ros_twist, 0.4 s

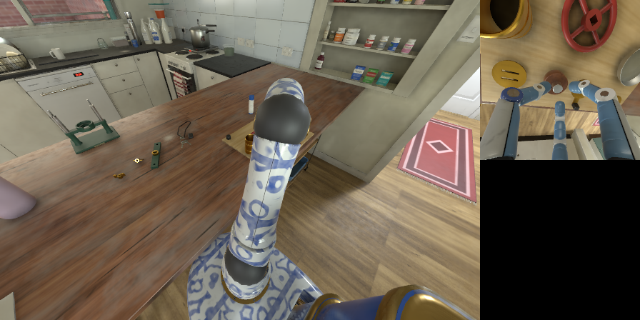R 287 -463 66, 5 -22 -97, -18 -96 21, 34, tips 0 -25 147, 22 12 147, -21 12 147. Base. Head -46 46. Camera -4 93 556, 48 -50 -72, -72 -69 0

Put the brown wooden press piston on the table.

twist: {linear: {x: 0.000, y: 0.000, z: -0.033}, angular: {x: -0.01, y: -0.01, z: -0.02}}
gripper: {position: 0.023}
thumb: {thumb_x: 0.000, thumb_y: 0.014, thumb_z: 0.000}
index: {index_x: -0.013, index_y: -0.008, index_z: 0.000}
middle: {middle_x: 0.010, middle_y: -0.009, middle_z: -0.001}
cmd_vel: {linear: {x: 0.000, y: 0.000}, angular: {z: 0.000}}
head: {pan: 0.00, tilt: 0.00}
